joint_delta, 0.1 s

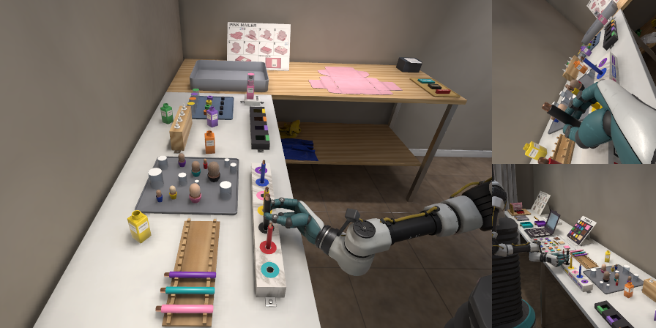R joints -25 32 113 114 53 9, 397 -437 95, 100 -7 1, -7 -100 -2, 13, tips 15 32 124, 24 60 126, 7 60 125, -10 42 56, -22 42 51. Torso joints 375. Base. Camera 479 109 620, -3 -82 -57, -100 1 3

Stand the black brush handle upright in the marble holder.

R503494494493495503487t501510497i499495498m499494497r500500500l501499500 B500500500
